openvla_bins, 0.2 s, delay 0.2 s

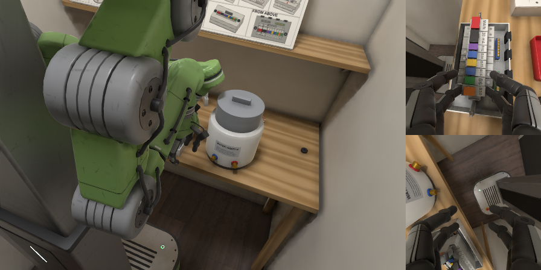R -64 49 711, -8 73 68, -68 46 -57, 58, tips 19 -37 146, 18 37 146, -18 37 147, -18 -37 146. L -124 -50 874, -58 55 60, 28 -57 78, 58, tips 18 37 146, 18 -36 147, -18 -27 149, -18 29 149. Base. Camera 1442, 8 -73 -68

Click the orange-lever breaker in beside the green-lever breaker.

128 128 128 128 128 128 118 128 128 128 128 128 128 128 128 128 128 128 128 127 131 130 128 128 128 117 128 128 128 128 128 128 128 128 128 128 128 128 128 128 128
